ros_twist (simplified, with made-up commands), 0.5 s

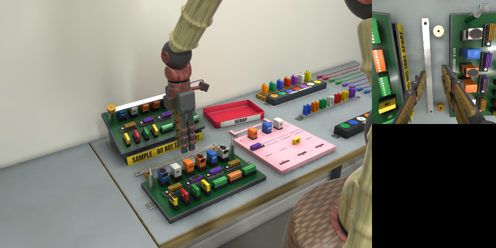R 610 72 69, -1 -1 -100, -100 3 1, 36. Base. Camera -160 514 589, 77 -45 -46, -53 -84 -6

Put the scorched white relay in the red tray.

twist: {linear: {x: -0.144, y: -0.134, z: 0.051}, angular: {x: 0.00, y: 0.00, z: 0.00}}
gripper: {position: 0.036}
cmd_vel: {linear: {x: 0.000, y: 0.000}, angular: {z: 0.000}}
